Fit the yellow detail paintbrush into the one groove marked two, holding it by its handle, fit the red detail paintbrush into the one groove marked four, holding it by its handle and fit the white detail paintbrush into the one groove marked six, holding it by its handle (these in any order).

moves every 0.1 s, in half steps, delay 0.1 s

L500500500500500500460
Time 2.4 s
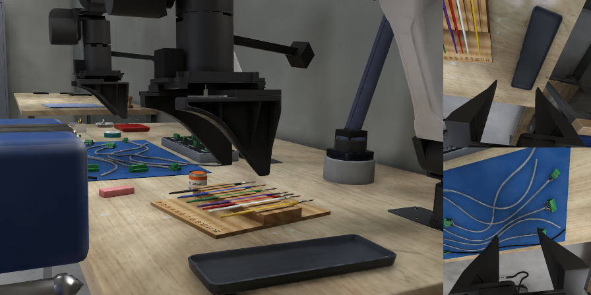C509 R446526508503600501542500409075 L508528373501600501542500409075

L500504513498498501460
L502510536495494507460
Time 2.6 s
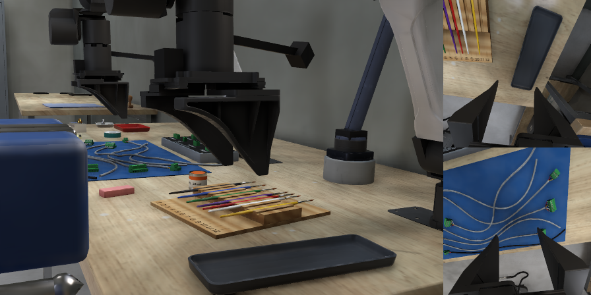C509 R446526508503600501542500409075 L508528374501600501542500409048

L505520564494490511462
L504528594490486516500
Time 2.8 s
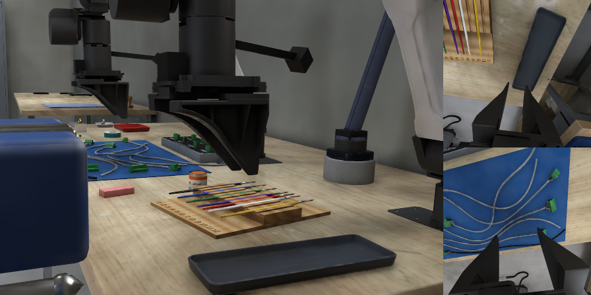C509 R446526508503600501542500409075 L508529378499600499544500410011

L506534608489484518500
L510540610489482518500
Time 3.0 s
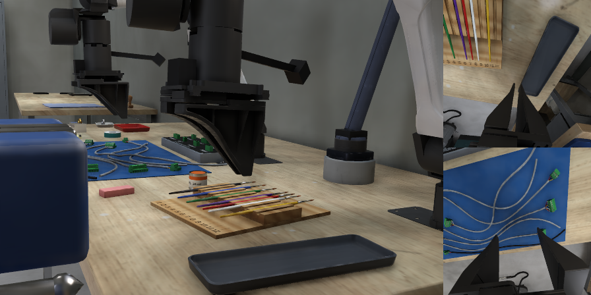C509 R446526508503600501542500409075 L509533390492600495549500413010

L511540596492484515500
L510538579492486512500
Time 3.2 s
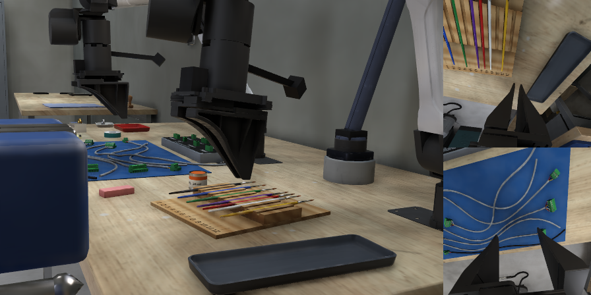C509 R446526508503600501542500409075 L509536397489599493553500415010

L506530556
L505520533497494505500
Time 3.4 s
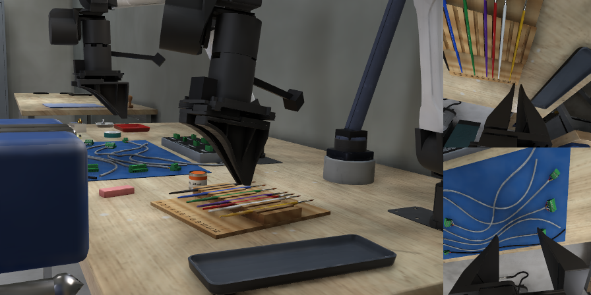C509 R446526508503600501542500409075 L510539402487599491555500417010

L502510517
hold
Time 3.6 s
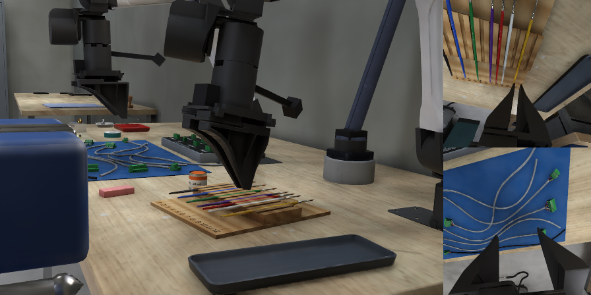C509 R446526508503600501542500409075 L510540404486599490556500417010

hold
L502498499498500501500
hold
L501500502
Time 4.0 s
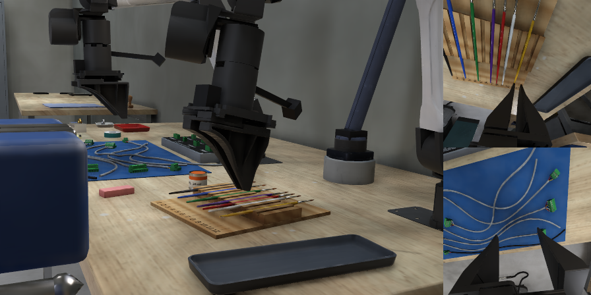C509 R446526508503600501542500409075 L510540404486598490556500417010

hold
hold
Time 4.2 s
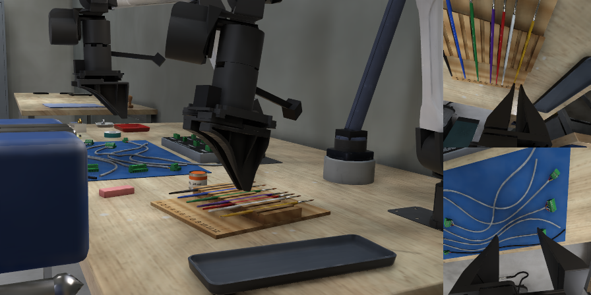C509 R446526508503600501542500409075 L510541404486599490556500417010

hold
L501512502503502500500
L503528503507504499500
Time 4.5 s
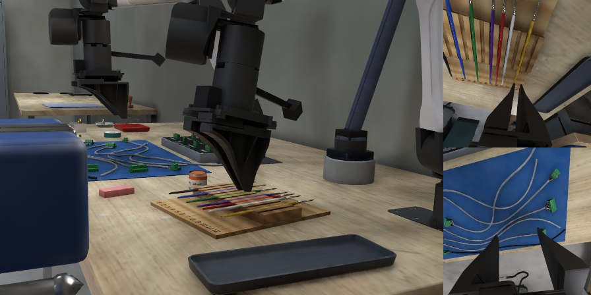C509 R446526508503600501542500409075 L510541404486599490556500417010

L501540504509506498500
L500546500509506498500
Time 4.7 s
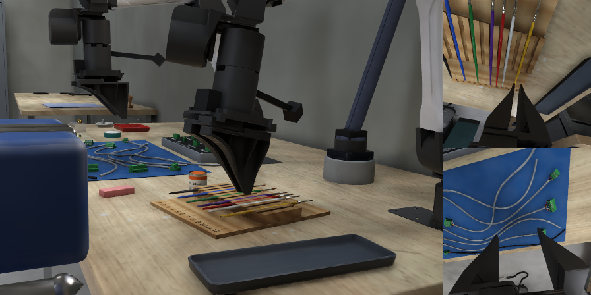C509 R446526508503600501542500409075 L510543405486599492555502417010

L500544500
L503538500
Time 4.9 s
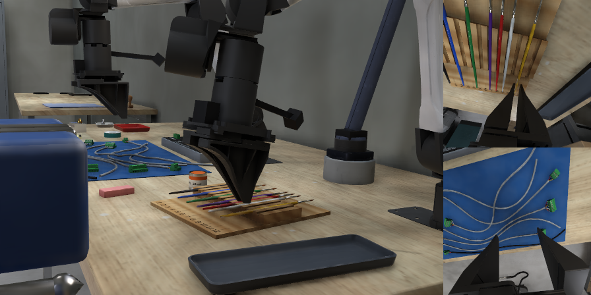C509 R446526508503600501542500409075 L510547405486599495554503416010

L503526500
L503514500
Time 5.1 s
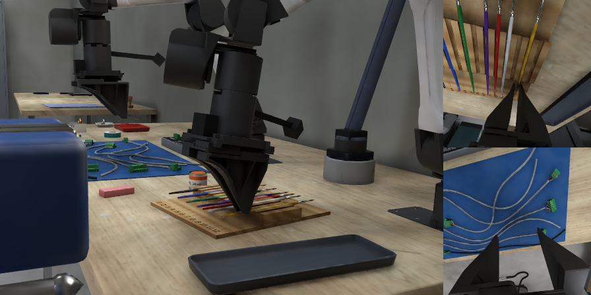C509 R446526508503600501542500409075 L510550405486599495554504416010

hold
L502504499
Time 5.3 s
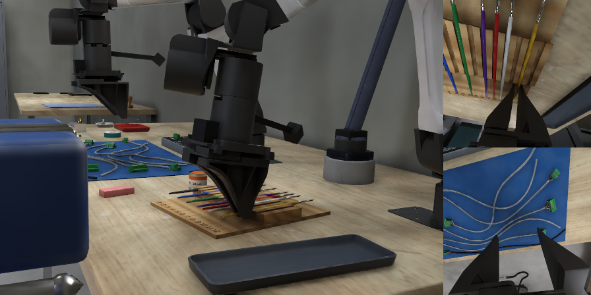C509 R446526508503600501542500409075 L510550405487599495554503416010

L500502500
L499500498
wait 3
L497500500500500500490
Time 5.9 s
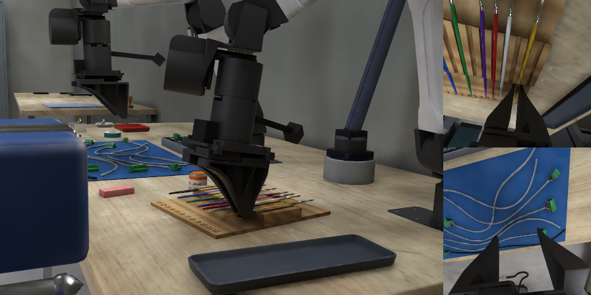C509 R446526508503600501542500409075 L510550405487599495554503416010

hold
hold
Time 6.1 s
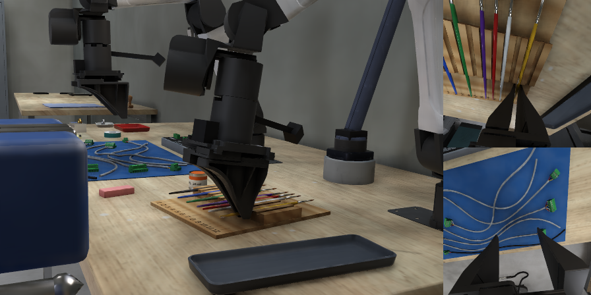C509 R446526508503600501542500409075 L510550405487599495553503416002

hold
hold
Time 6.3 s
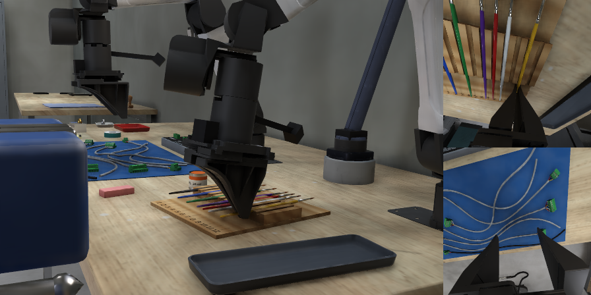C509 R446526508503600501542500409075 L510550405487599495554503416002

hold
L497490500
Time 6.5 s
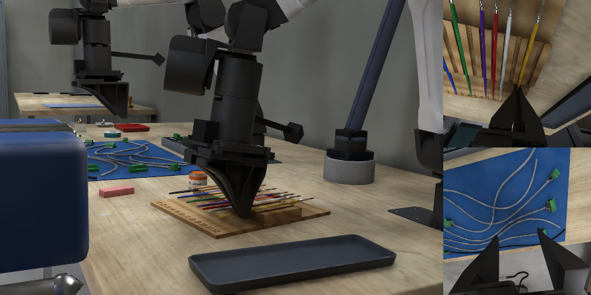C509 R446526508503600501542500409075 L510550405487599495553503416002

L496472498501500502500
L491462508
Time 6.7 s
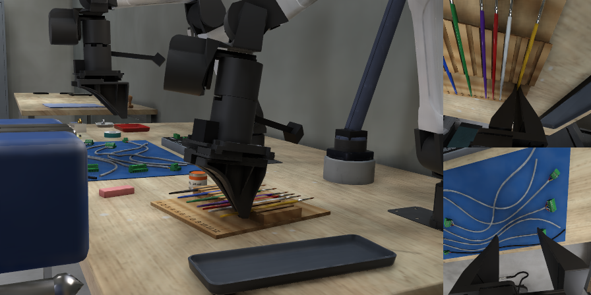C509 R446526508503600501542500409075 L510549405487599495553503416002

L481464527497500500500
L466474550
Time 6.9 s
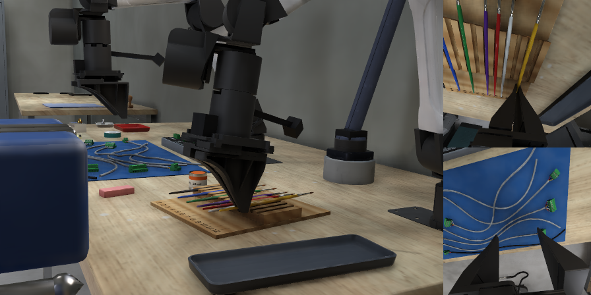C509 R446526508503600501542500409075 L509546405487599496553503416002

L450484577
L442496592499500498500
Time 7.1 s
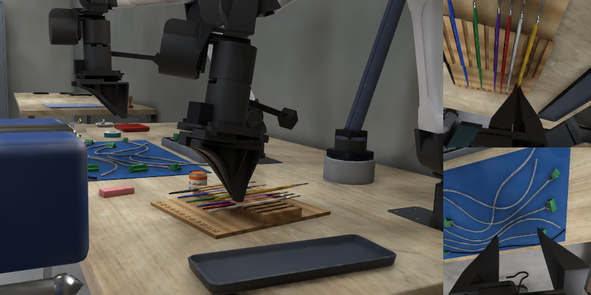C509 R446526508503600501542500409075 L506544410486599494554503416002

L443502594
L450506583
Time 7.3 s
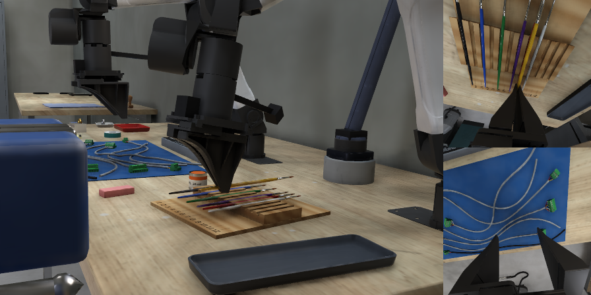C509 R446526508503600501542500409075 L501544418486599494554502416002

L458510565
L467512547
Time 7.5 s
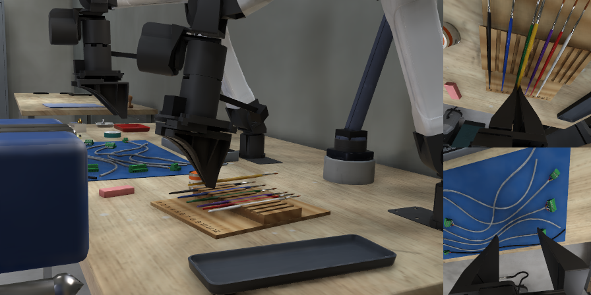C509 R446526508503600501542500409075 L497544425487599494554502416002

L478514530498500501500
L485512516
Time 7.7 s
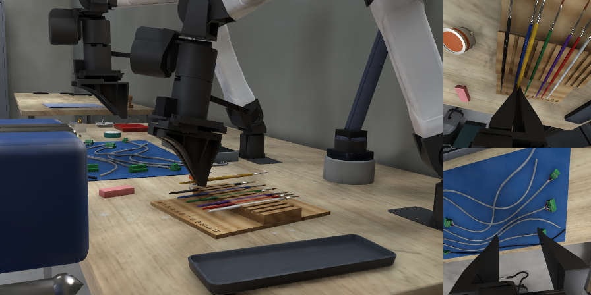C509 R446526508503600501542500409075 L494545429487599494554502416002

hold
hold
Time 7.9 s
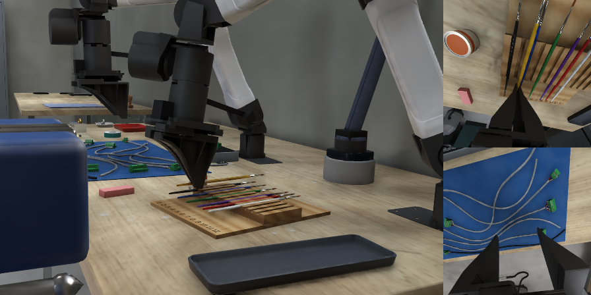C509 R446526508503600501542500409075 L493546430487599494554502416002

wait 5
L498508501500500500500
L500514503500498497500
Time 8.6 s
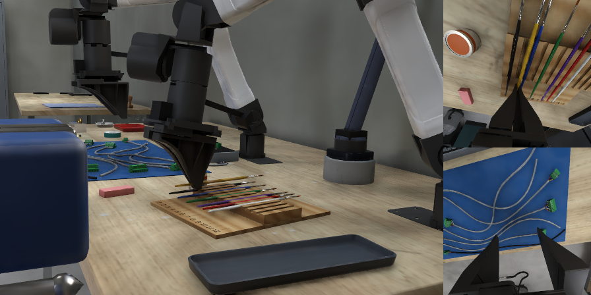C509 R446526508503600501542500409075 L493546430487599494554502416002

L501518504
L498520504
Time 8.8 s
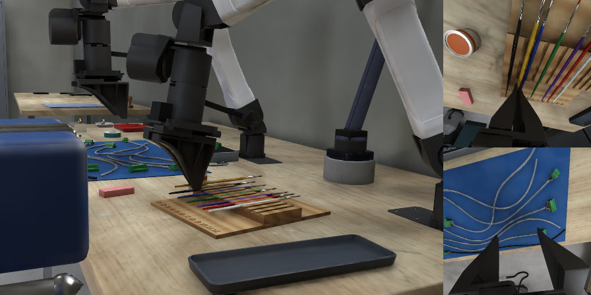C509 R446526508503600501542500409075 L493547430487599494554502416002

L495518504
L495518504
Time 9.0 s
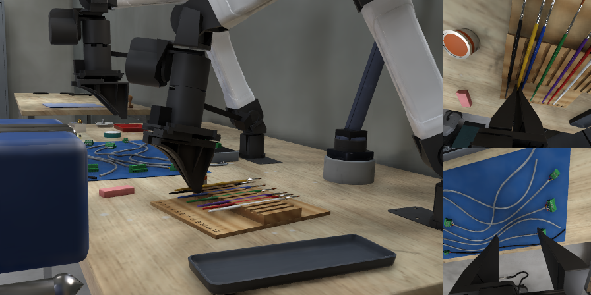C509 R446526508503600501542500409075 L493549430488599494554502416002

L500516503
L500514503
